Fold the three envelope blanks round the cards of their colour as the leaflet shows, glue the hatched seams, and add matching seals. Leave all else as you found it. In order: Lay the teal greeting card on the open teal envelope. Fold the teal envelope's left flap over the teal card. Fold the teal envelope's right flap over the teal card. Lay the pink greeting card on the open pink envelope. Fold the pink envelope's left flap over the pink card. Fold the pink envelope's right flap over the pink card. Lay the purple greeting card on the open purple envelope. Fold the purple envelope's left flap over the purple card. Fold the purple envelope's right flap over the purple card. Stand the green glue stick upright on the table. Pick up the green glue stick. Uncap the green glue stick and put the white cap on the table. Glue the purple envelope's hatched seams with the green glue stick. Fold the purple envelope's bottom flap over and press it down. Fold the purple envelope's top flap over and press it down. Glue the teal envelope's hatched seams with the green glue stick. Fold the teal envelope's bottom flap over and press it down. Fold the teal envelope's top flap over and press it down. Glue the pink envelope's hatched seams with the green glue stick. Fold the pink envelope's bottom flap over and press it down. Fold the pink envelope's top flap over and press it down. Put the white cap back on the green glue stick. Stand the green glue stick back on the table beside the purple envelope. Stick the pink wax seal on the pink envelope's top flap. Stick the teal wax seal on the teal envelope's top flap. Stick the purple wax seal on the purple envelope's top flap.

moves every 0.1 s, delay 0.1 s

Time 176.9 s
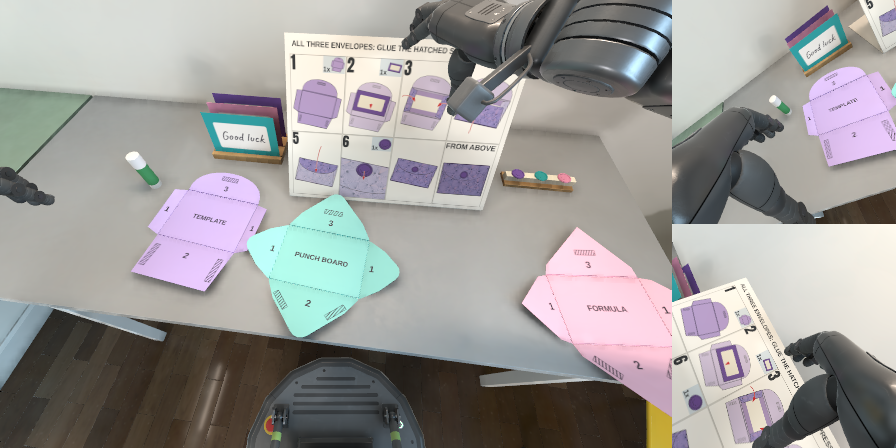C558 R537559348501589546452459578096t515488623i521606624m504606625r487607622l472604602e620541277 L405572289501600500500500400096t515512623i521394624m504394625r487393622l472396602e368580227 E500549

R528528473475521506500
R524523473478519504500
R520518475481516503500
R517514478484514502500
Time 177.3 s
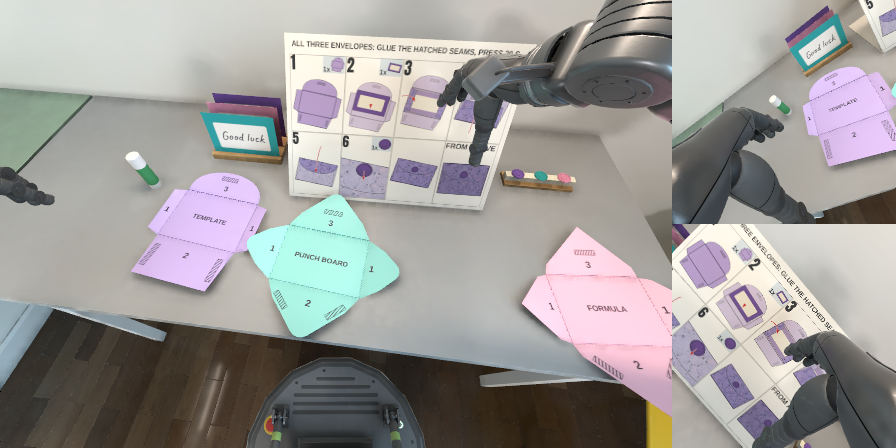C558 R548572335501599512482488598096t515488623i521606624m504606625r487607622l472604602e623542273 L405571289501600500500500400096t515512623i521394624m504394625r487393622l472396602e368580227 E500549

R514511481487511501500
R511508484490509500500
R508505488492507500500
R505502493
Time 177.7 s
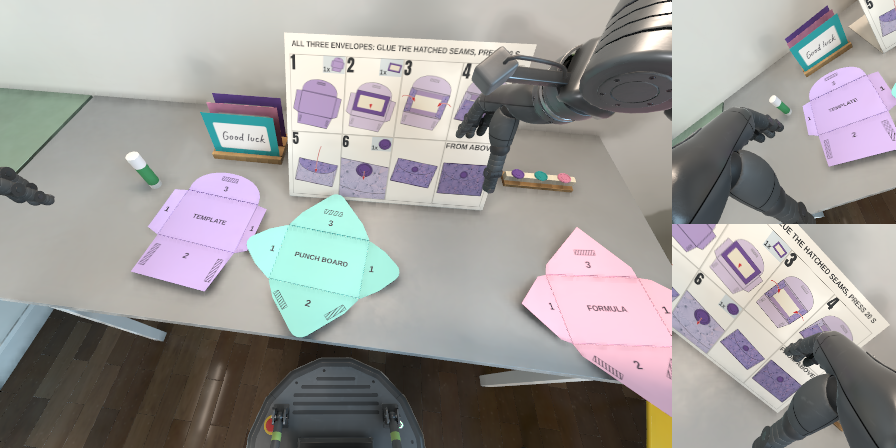C558 R554577327500600494498506600096t515488623i521606624m504606625r487607622l472604602e625542271 L405571289501600500500500400096t515512623i521394624m504394625r487393622l472396602e368580227 E500549

R502500497498501499500
hold
R500499500500500500500
hold
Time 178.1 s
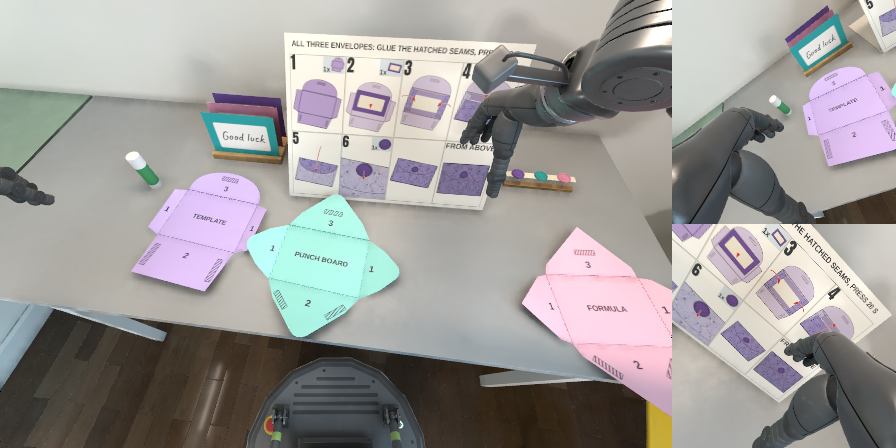C558 R555577325500600491501509600096t515488623i521606624m504606625r487607622l472604602e625542271 L405572289501600500500500400096t515512623i521394624m504394625r487393622l472396602e368580227 E500549

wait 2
Li501500500m501500500r500516501l500505502
Li502500500r500543492l502529507
Lm502500500r502562465l506558491
Li502500500r503549448l507559463
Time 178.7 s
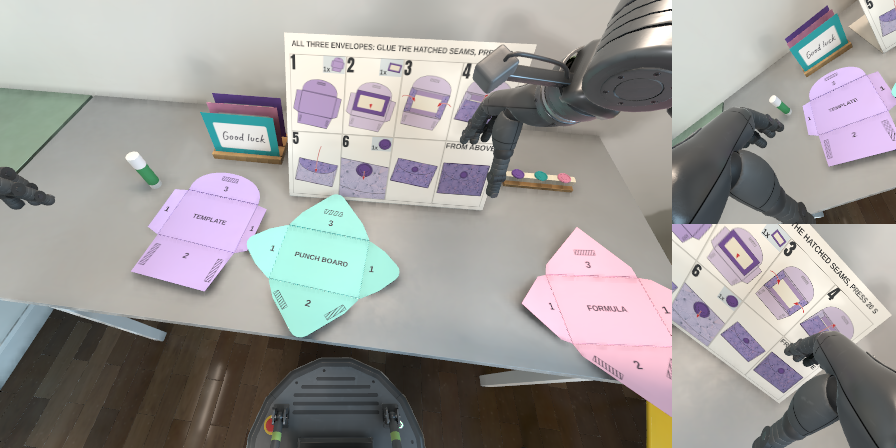C558 R555577325500600491500509600096t515488623i521606624m504606625r487607622l472604602e625542271 L405572289501600500500500400096t515512623i522395624m505394625r487412622l472405606e368580227 E500549

Ll505534455
Lr501504479l501508466
Ll500500489
Lr500499495l501500495
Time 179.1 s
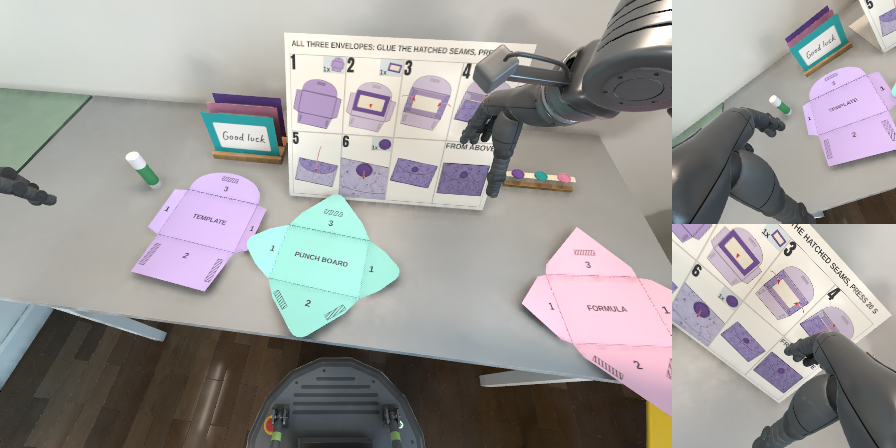C558 R555577325500600491500509600096t515488623i521606624m504606625r487607622l472604602e625542271 L405571289501600500500500400096t515512623i524395624m506394625r490461571l479462565e368580227 E500549

Rt511507502i500505498m500502500 Lr500500498
Rt543533499i502515493m500510498r500506498l499501499 Lr500500498l500499498
Rt559563483i504530481m500522494r498514495l496506496 Lr500500499
Rt546585463i505529479m500535486r496528485l492513489
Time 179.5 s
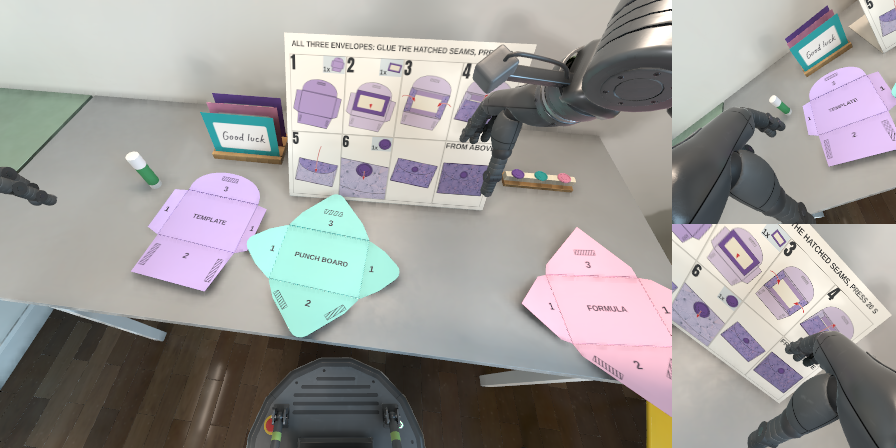C558 R555577325500600491500509600096t530496625i521611622m504609625r487608621l472604602e625542271 L405571289501600500500500400096t515512623i524395624m506394625r490460567l479461560e368580227 E500549

Rt502587452i504524478m500532483r496530480l491515487
Rt484557466i502511488m501519488r497521484l492513487
Rt480527485m501510491r498511489l495508492
Rt488508498m500506493
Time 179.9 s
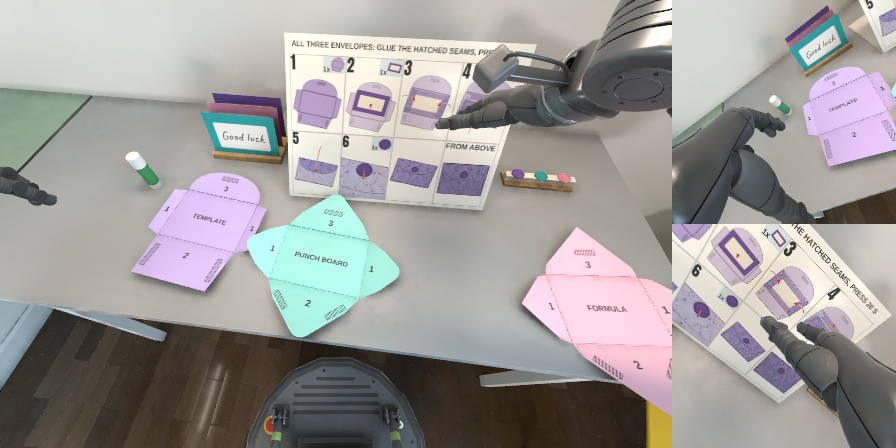C558 R555577325500600491500509600034t568595578i526640601m504647609r483641602l463616593e625542271 L405572289501600500500500400096t515512623i524395624m506394625r490460566l479461560e368580227 E500549

R501500500500499500500t493504499l499503496 L501499500t500498500i500504501m500502500
R503502497500494500500t496502499l499502497 L512500511t500493501i500510501m500507500e493475497
R506505494499487500500m500501499l499502497 L527502525499500500500t500489501i500514501m500512500e485449500
R509507493499482499500 L537504532498500500500t500485501i500512500m500512500
